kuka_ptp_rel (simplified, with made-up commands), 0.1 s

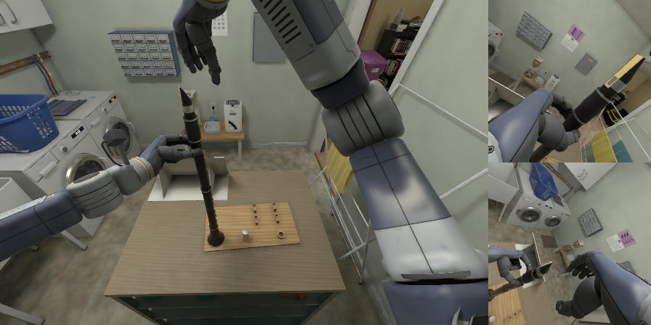R joints -3 111 -45 61 56 -105 13, 532 40 713, 19 -13 -97, 80 59 8, 57, tips 15 11 125, 22 83 126, 4 83 125, -13 83 122, -27 85 109. L joints 64 86 -94 116 20 -23 148, 540 91 521, 34 -91 -25, -94 -35 0, 23, tips 15 -26 124, 23 -63 126, 7 -64 125, -10 -43 56, -22 -42 51. Torso joints 809. Base. Head -5 42. Camera 117 -4 837, 74 -7 -67, -9 -100 0

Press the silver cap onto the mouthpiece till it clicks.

R: PTP_REL {A1 3.00, A2 -3.04, A3 0.21, A4 5.43, A5 -0.14, A6 -0.27, A7 5.04}
R: GRIP(57.0)
L: PTP_REL {A1 0.25, A2 -0.20, A3 -0.13, A4 0.02, A5 -0.15, A6 0.22, A7 -0.08}
L: GRIP(7.8)
L: SET_middle({middle_x -0.4, middle_y -0.5, middle_z 1.0})
SET_torso({t1 0.9})
